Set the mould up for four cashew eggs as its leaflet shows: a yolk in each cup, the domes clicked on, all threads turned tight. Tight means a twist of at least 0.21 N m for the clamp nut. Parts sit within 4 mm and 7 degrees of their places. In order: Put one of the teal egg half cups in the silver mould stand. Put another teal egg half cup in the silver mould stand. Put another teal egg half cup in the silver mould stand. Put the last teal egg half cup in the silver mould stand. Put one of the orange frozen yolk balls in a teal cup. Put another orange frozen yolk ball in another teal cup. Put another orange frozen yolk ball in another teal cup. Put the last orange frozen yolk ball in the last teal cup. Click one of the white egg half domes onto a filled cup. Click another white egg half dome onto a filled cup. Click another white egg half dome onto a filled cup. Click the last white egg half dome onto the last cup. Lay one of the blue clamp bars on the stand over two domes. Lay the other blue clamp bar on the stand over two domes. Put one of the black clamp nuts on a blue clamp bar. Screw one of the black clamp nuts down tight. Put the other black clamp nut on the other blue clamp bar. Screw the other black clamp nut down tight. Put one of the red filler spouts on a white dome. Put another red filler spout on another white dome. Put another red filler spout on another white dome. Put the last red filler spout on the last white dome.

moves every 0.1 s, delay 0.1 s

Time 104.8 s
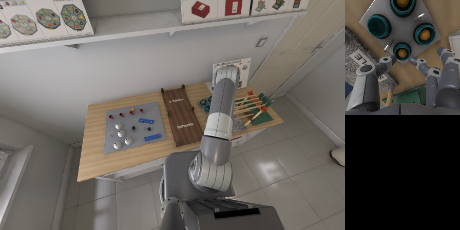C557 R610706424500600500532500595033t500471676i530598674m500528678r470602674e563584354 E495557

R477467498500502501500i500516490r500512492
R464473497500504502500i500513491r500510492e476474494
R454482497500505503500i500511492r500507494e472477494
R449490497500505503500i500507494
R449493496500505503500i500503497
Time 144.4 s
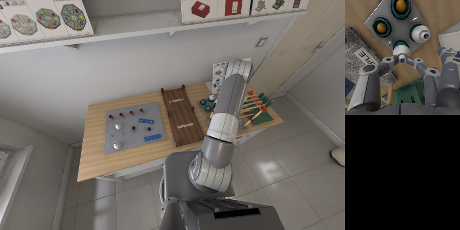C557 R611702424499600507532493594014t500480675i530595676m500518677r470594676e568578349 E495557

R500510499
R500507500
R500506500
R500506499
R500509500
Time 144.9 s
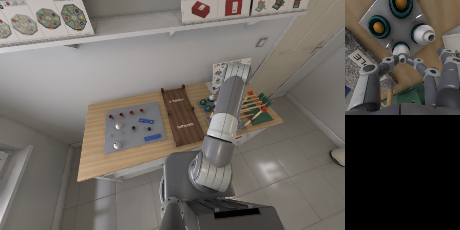C557 R611706424499600508532493594014t500480675i530595676m500518677r470594676e569580350 E495557

R500511500
R500512499
R500512499
hold
hold
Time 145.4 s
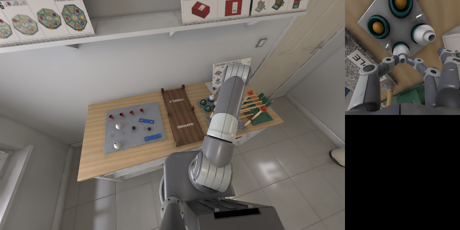C557 R611707425500600509532492594014t500481674i530595676m500518677r470594676e570580351 E495557

hold
hold
R500508499t500506498m500489496
R500504499t500501500m500499500
R500500499t500498500m500501500
R500496500t500497500m500503500
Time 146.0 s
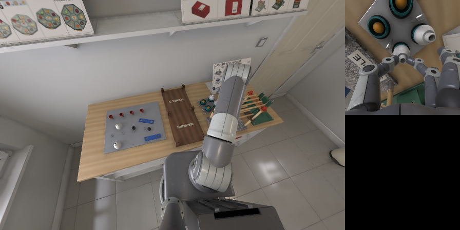C557 R611706424499600508532493594016t500480675i530595676m500520678r470594676e569580350 E495557

R500488500t500496500m500503500
R496481499t500493500i500509496m500506500r500509496
R481479495t500493501i500519490r500517491
R466482491500499500500i500523486r500517491
R454489489499498500500i500519487m500502500r500516490
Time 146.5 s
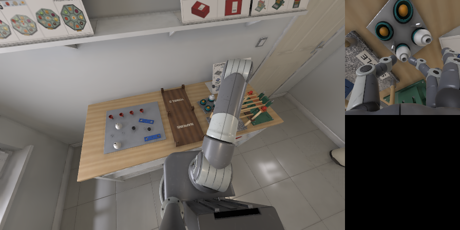C557 R603698422499600508531492595030t500472675i530611668m500526678r470608670e563570347 E495557

R449496487499498500500r500515489
R447500487499498500500i500507494m500501500r500512491
R447500486499498500500t500499500i500504496r500508493
R447499486499498500500
R448499487499498500500i500504496r500502498
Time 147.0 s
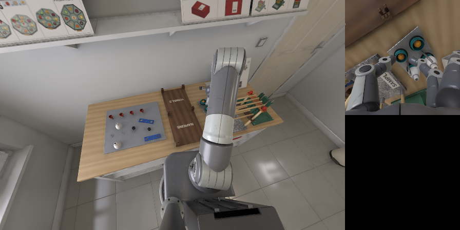C557 R574697415500600508528493596033t500471676i530621661m500527678r470622660e548559343 E495557

R448500487499497500500r500504496
R448500486e469490492
R448499486500498500500e468490492
R447499487499498500500r500503497
R447499487499498500500
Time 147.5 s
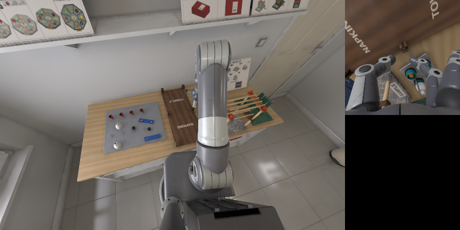C557 R545696407500600507524493597033t500471676i530621660m500527678r470622660e531553339 E495557

R448500487499498500500
R448499487500498500500
R448499486500498500500r500503497
R448499486499498500500
R447500486499497500500
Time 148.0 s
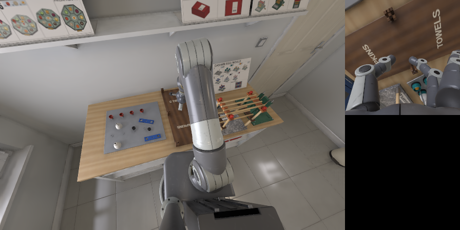C557 R515696400500600506521494598033t500471676i530621660m500527678r470620661e515550333 E495557

R447500487r500503497
R448499487500498500500
R448499487500498500500r500503497
R448499486500498500500r500503497
R448499486500498500500r500506494
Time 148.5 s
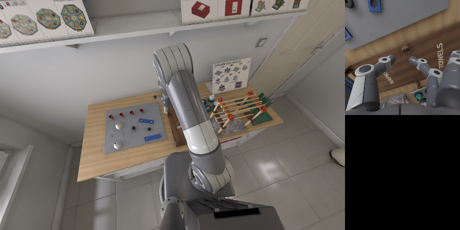C557 R486696392500600506516494598033t500471676i530621660m500527678r470618663e499551325 E495557

R447500487500498500500
R447500487499497500500
R448499487
R448499487500498500500
R448500486500498500500
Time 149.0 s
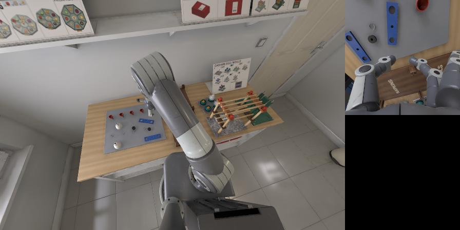C557 R456695385500600505513495599033t500471676i530621660m500527678r470619662e485555318 E495557

R447499486500498501500
R448499486500498501500
R448499487500497500500
R448500487
R448500487500498500500
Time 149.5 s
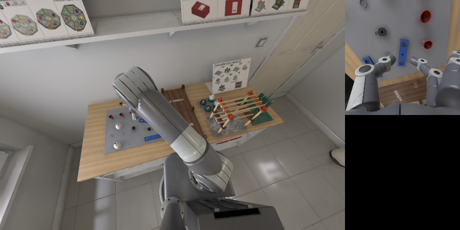C557 R427695377501600505509495599033t500471676i530621660m500527678r470619662e472563312 E495557

R448499486500498500500
R448499487500498501500
R448499487500498501500
R449499487500497500500
R450500487
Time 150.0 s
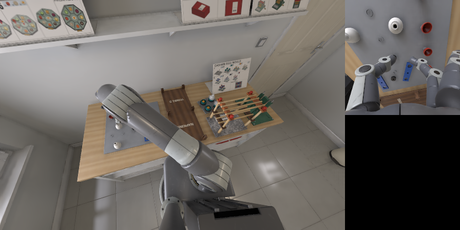C557 R398694370501600505504495600033t500471676i530621660m500527678r470619662e460577308 E495557

R460504489
R472507492500499501500
R487504497
R496501500
hold
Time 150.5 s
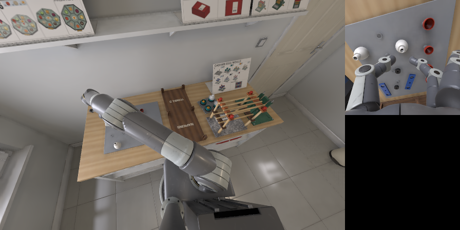C557 R384696366501600505503495600033t500471676i530621660m500527678r470619662e456588307 E495557

R501500500
R501501500
R500506500
R500513501
R500520501
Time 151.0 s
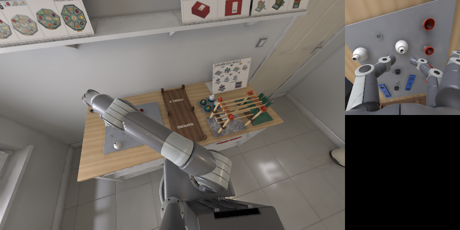C557 R384699366500600505503495600033t500471676i530621660m500527678r470619662e455590308 E495557

R500522501
R501523500
R501521500
R500518500
R500512500
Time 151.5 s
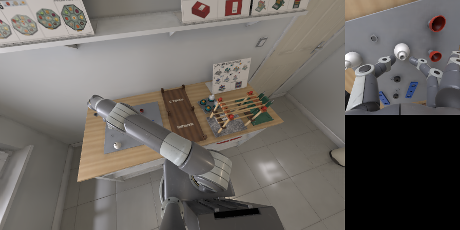C557 R384711367500600505503495600033t500471676i530621660m500527678r470619662e454598309 E495557

R501506499
hold
R500500500
hold
Rt500503500i500504496m500497500
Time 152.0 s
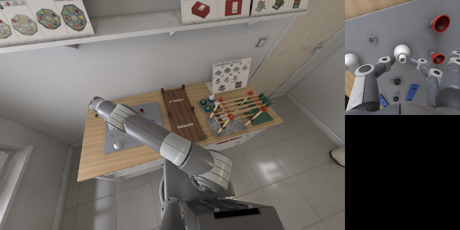C557 R385713366500600505503495600033t500471676i530621660m500527678r470619662e454598309 E495557

Rt500504500m500496500
Rt500504500m500496500
Rt500504500i500504496m500496500
Rt500504500m500496500
Rt500504500m500496500
Rt500504500m500496500
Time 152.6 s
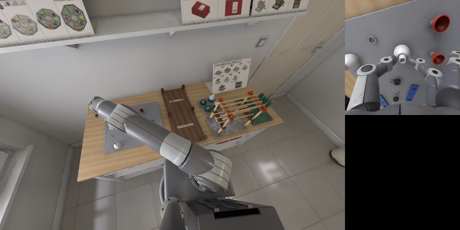C557 R385713366500600505503495600022t500476675i530620661m500521678r470619662e454598310 E495557

Rt500504500m500496500
Rt500504500m500496500
Rt500502499i500504496m500496498r500505495
Rt500507497i500501499m500488495r500502498
Rt500512495i500498502m500480491r500498501
R500498500t500513495i500495504m500480492r500495504
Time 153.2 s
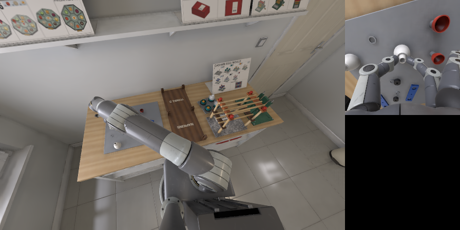C557 R385713366500600505503495600015t500479675i530618662m500518677r470618663e454598309 E495557

R500490500t500513495i500493505m500480492r500495504
R503481501i500493505r500496502
R513474504i500494504r500497502e505474496
R526472509i500493504e510464496
R539479513i500494504r500494504
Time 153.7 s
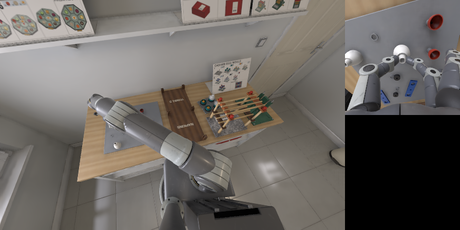C557 R388704368500600505503495600014t500480675i530610669m500517677r470609669e457587308 E495557

R548489517i500494503r500496503
R552495518i500494503
R552496518i500496502
R551495517i500495502r500502498
R551495517
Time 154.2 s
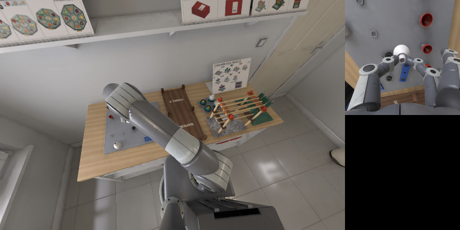C557 R415699377500600505503495600014t500480675i530601674m500517677r470605672e468570313 E495557

R551495517
R551495517i500496502r500496502
R552495518r500493504
R552495518
R551495518
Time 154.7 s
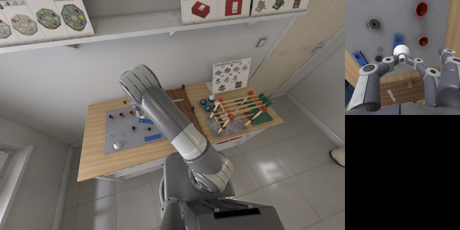C557 R444696387500600505503495600014t500480675i530595676m500517677r470602673e481560320 E495557

R551495517r500497501
R551495517
R552496517r500498501
R552496518r500496501
R551495518
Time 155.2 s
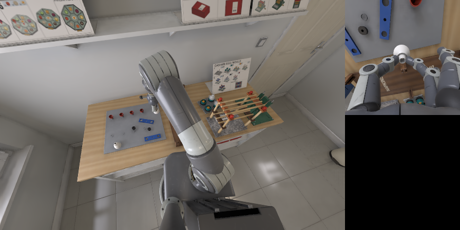C557 R473694396500600505503495600014t500480675i530594677m500517677r470598675e496555327 E495557

R551495517
R551495517
R552495518500500499500
R552495518
R551495517
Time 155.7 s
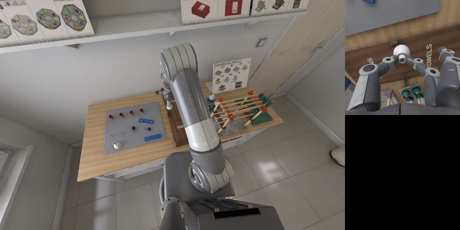C557 R501691406501600505503495600014t500480675i530594677m500517677r470594676e511553334 E495557

R551495518
R551495518
R552496517e524505510
R551496517e524507510
R551495517e525507510
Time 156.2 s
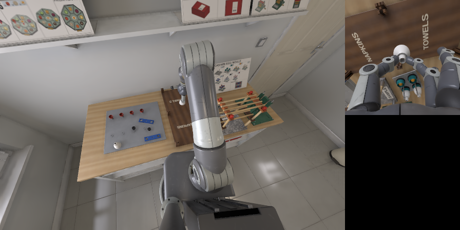C557 R530689416501600504503496600014t500480675i530594677m500517677r470594676e525555339 E495557

R552495518e526508511
R552495518e526510511
R551496517e526512510
R551495517e526514510
R551495517
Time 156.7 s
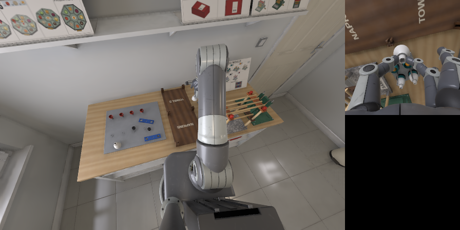C557 R559686426501600504503496600014t500480675i530594677m500517677r470594676e540561345 E495557

R549496517
R539501513
R527505509
R513503505
hold
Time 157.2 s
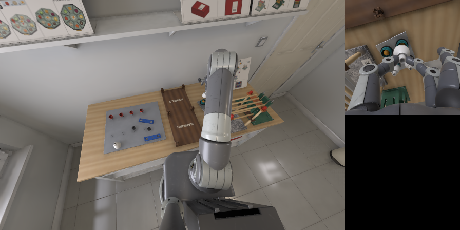C557 R580686433500600504503496600014t500480675i530594677m500517677r470594676e550568349 E495557

hold
hold
R500508500500500501500
R499518500
R499526501
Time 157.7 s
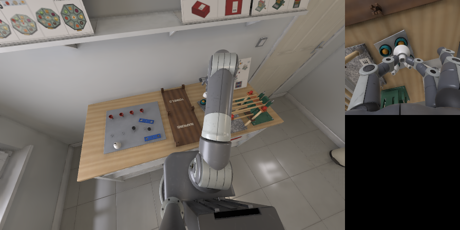C557 R580688433500600504503496600014t500480675i530594677m500517677r470594676e551570350 E495557

R499530501501500501500
R500530500
R501525499
R500517500
R499511500
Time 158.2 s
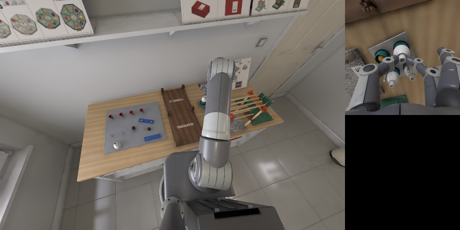C557 R580703433499600505503495600014t500480675i530594677m500517677r470594676e553578354 E495557

R500507500
R500506500
R500506500
R499508499
R499510499
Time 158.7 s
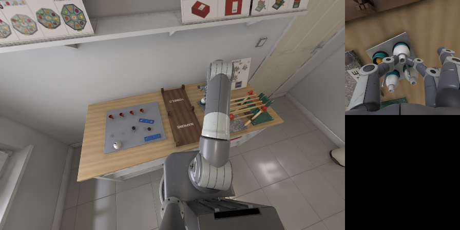C557 R580706434499600506503494600014t500480675i530594677m500517677r470594676e553580355 E495557

R499511499
R499511499
hold
R499511499
hold
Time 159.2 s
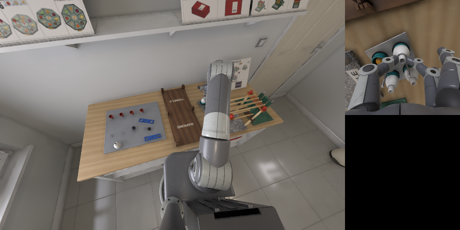C557 R580706434499600506503494600014t500480675i530594677m500517677r470594676e553580355 E495557

hold
hold
hold
hold
R499510499t500512496m500481493
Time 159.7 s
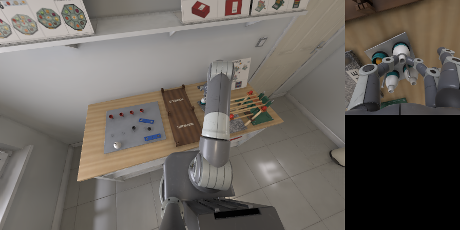C557 R580706434499600506503494600014t500480675i530594677m500517677r470594676e554580355 E495557

R499507499t500506498m500491497
R499504499t500499500m500500501
R499501499t500498500m500501500
R499497499t500497500m500503500
R499489499t500496500m500504499
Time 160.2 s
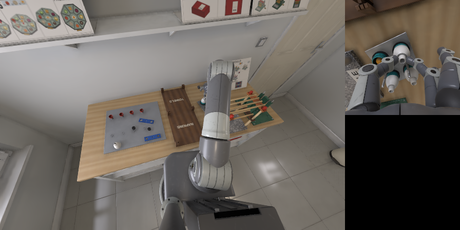C557 R580706433499600506503495600017t500478675i530594677m500519678r470594676e553579354 E495557

R497481498500499500500t500493500i500510495m500507500r500510495
R485479492500497501500t500494501i500517491r500520489
R471482484499495501500i500523486m500505501r500518490
R461489477499493501500i500519487r500519488
R456496474500492502500i500513490r500513491
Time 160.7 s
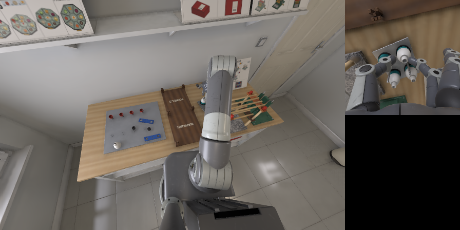C557 R571697428497600505497495600031t500472676i530613666m500526678r470612666e548567348 E495557

R455499473499492502500t500499500i500508493r500509493
R454499473499491502500i500505496m500501500r500504496
R454500474499491502500r500502498
R454500473499492502500r500504496
R455499473499492502500
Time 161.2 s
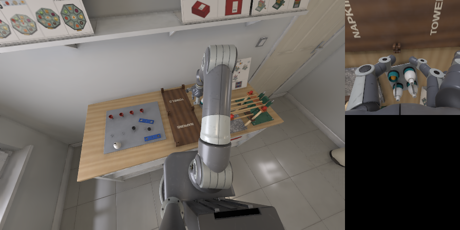C557 R545696413493600504481494598033t500471676i530625657m500527678r470621660e540556341 E495557

R454499473499491502500
R455499474499491502500
R455500474499492502500r500503497e480490491
R455500473499492501500e479491491
R454499473498492501500e483492491
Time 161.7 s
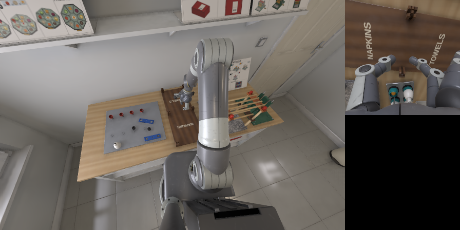C557 R520696398490599502465494594033t500471676i530624657m500527678r470621660e529549335 E495557

R454499473498491502500e484494491
R455500474499491502500r500503497
R454499474499492502500
R454499473499492502500
R455500473499492502500r500503497
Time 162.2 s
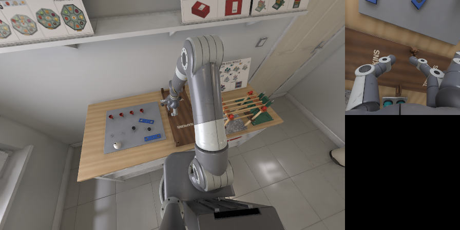C557 R494696383487599498451495587033t500471676i530624657m500527678r470619662e520546330 E495557

R454499474499491502500
R454499474498491502500r500503497
R454499473498492501500r500503497
R455499473499492501500r500503497
R454499473499491502500
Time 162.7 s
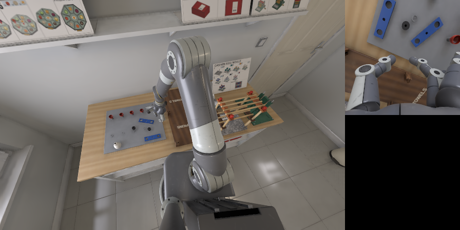C557 R468695368485599494437496578033t500471676i530624657m500527678r470617664e509546325 E495557

R454500474499491502500r500505496
R454500474499492502500
R454499473498492502500
R455499473498491501500r500505496
R455499474499492501500r500505496
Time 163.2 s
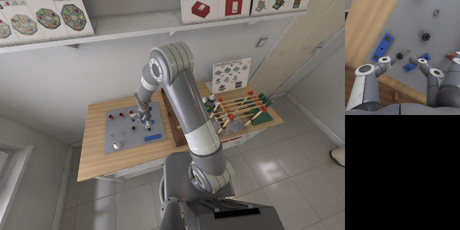C557 R442695354484598489425496566033t500471676i530624657m500527678r470621661e497549322 E495557

R454499474499492502500
R454499474498491502500
R454499474498492501500
R455500474499492501500
R454499473499491502500
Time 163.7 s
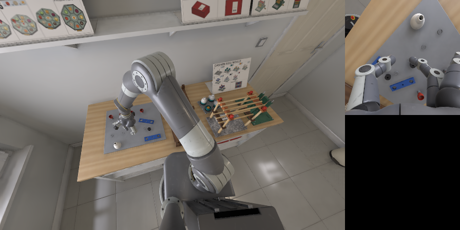C557 R416695339485597483416496554033t500471676i530624657m500527678r470625657e484555318 E495557

R455499474498492502500
R457500475498492501500e475517489
R465504480499494501500
R475506485500496501500
R489504494500498501500
